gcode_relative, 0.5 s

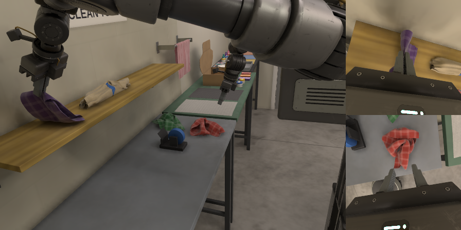R 411 -475 181, 34 1 -94, 1 -100 -1, 42. L 745 278 455, 58 -6 -81, 2 -100 9, 4. Base. Camera 128 759 637, 38 -84 -38, -92 -38 -8

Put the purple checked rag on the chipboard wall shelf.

T2 G91 G1 X-1.0 Y37.0 Z-25.8 A-1.5 B-0.2 C-0.2 S0.0
